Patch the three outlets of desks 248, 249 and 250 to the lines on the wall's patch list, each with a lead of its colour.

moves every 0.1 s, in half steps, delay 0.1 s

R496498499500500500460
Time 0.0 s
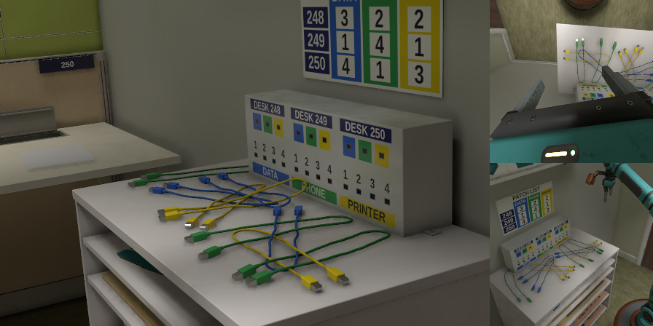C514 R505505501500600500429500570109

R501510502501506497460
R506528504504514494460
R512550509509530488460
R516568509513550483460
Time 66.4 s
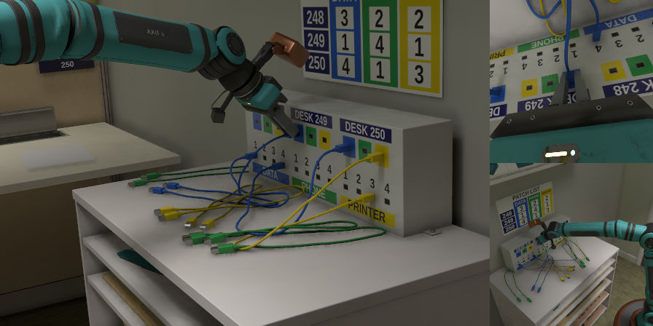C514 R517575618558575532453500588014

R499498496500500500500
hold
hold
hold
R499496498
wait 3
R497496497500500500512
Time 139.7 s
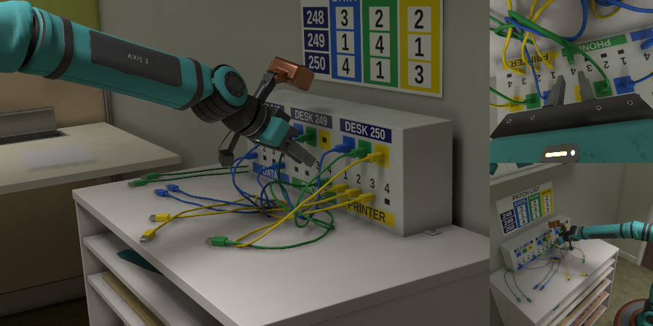C514 R520579587565564541447500584026

R462424465499450503500
R462432467501446502500
R464436466500442500500
R460440466500436500500
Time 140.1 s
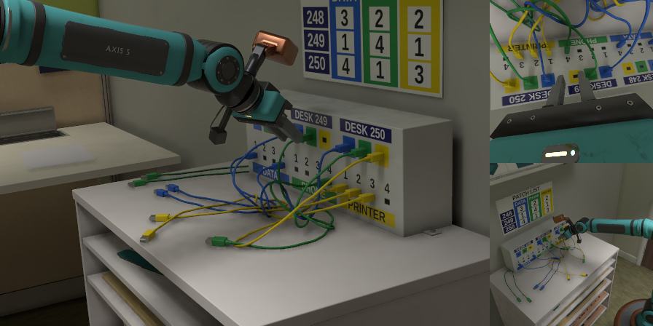C514 R514568581552565555428500569026

R455440459500426500500
R448446451500416500500
R445454443500408500500
R444468439500404500500
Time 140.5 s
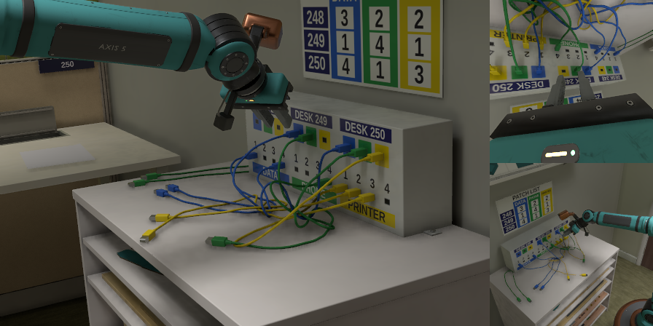C514 R508560575529566569408500538026

R443484437500404500500
R445504437499404503500
R445522437499404503500
R447540436496404501500
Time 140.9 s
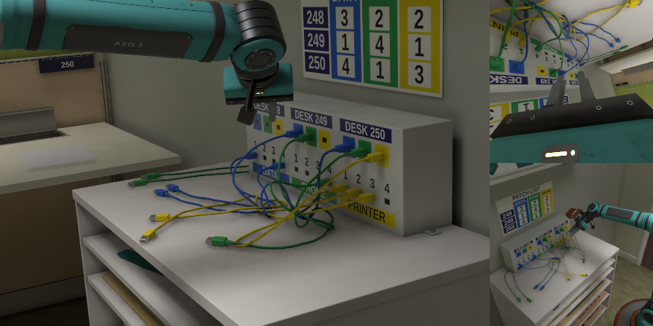C514 R499559565489566574401501484026

R450558437496404501500
R451572441496406501500
R452586445496406501500
R454602449496408501500
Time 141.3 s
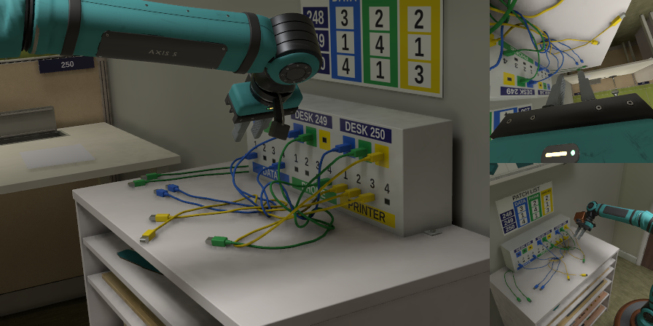C514 R493566557460567563416501445026

R455618451496412499500
R457630456496426499500
R462632465496448499500
R466618476496470501500
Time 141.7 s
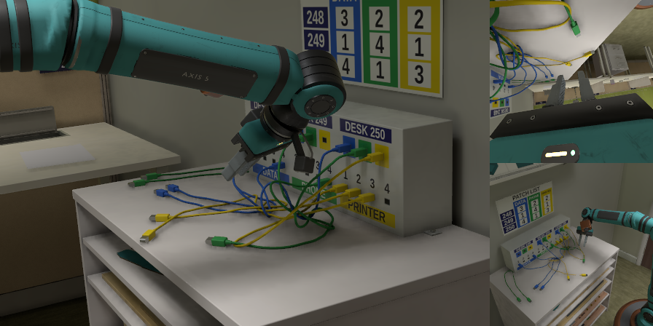C514 R486583551438568540447502415026

R474596486
R481566494
hold
hold
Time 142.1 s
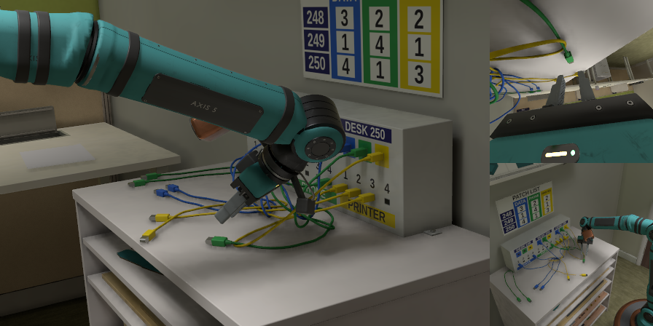C514 R483598548434568534455500411026

hold
hold
R498500501
hold
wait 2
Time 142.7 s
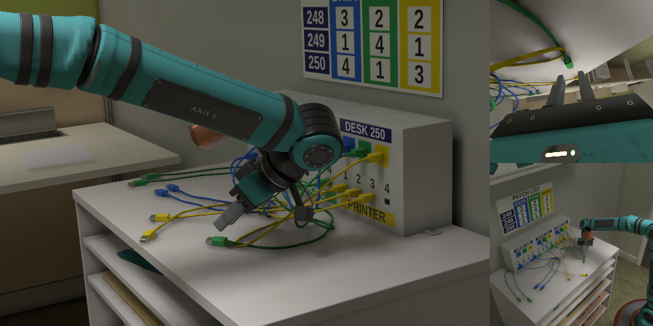C514 R483599548434568533455500411026

R496502499506498500500
R494504500513496502500
R493510498522494503500
R492512501527494505500
R490520502
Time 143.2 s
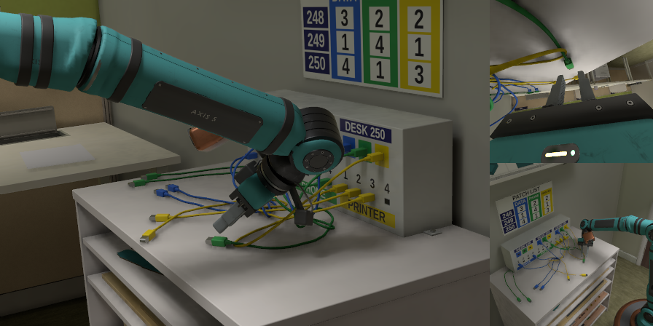C514 R482600548433564537457507410026

R489526506514498503500
R489528506
R491526505
R493518505
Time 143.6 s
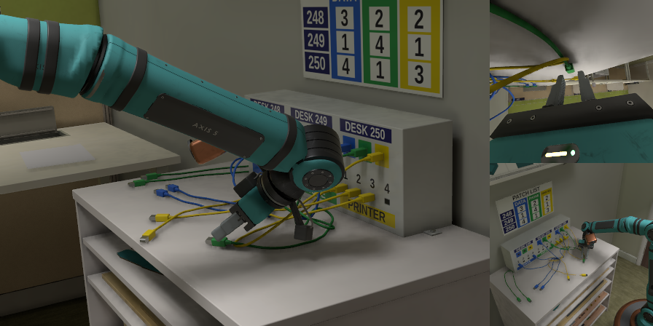C514 R481605549432561541457512410026

R494510502
R496504501
hold
hold
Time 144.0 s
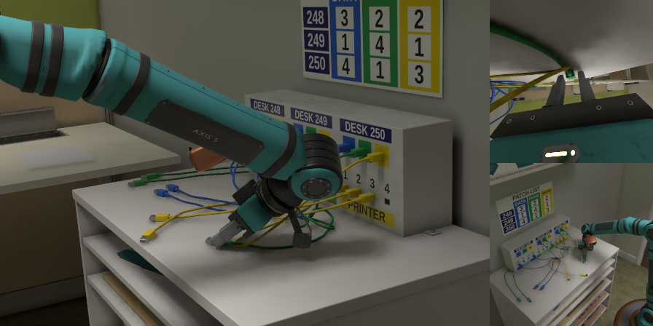C514 R480606549431560541457512410026

R498498501500500500475
hold
hold
hold
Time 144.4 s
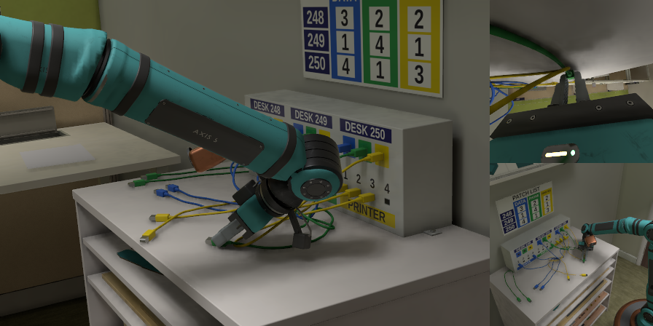C514 R480606550431560541457512410014

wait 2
R499474498
R499448498
R489408506
R477378519
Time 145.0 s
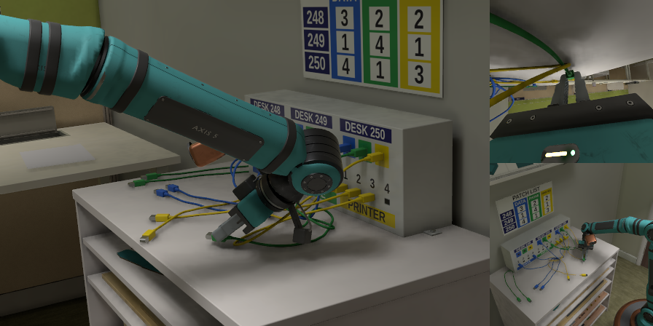C514 R481601549431560541457512410014

R460360542500506500500
R448358561500516500500
R447378572498538501500
R454402574499560503500
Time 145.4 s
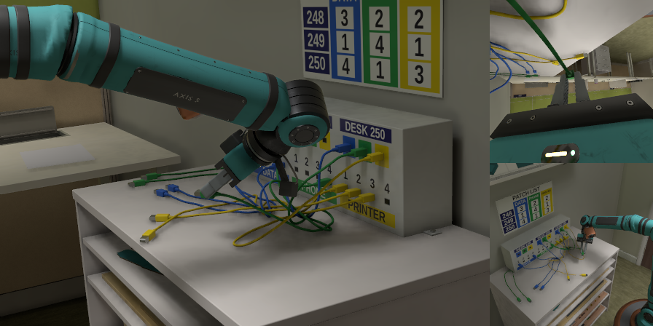C514 R475581557434561544452511413014

R468428571499578503500
R478444568499588504500
R488456566499592504500
R495464568499592504500
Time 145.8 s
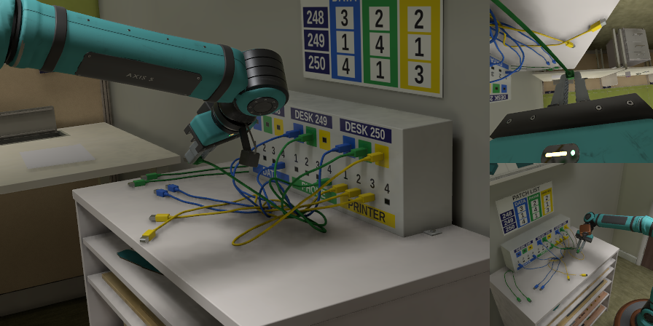C514 R470571568455561565422508439014

R502470570501594504500
R508474569501594504500
R515478571501594504500
R521484571501594502500
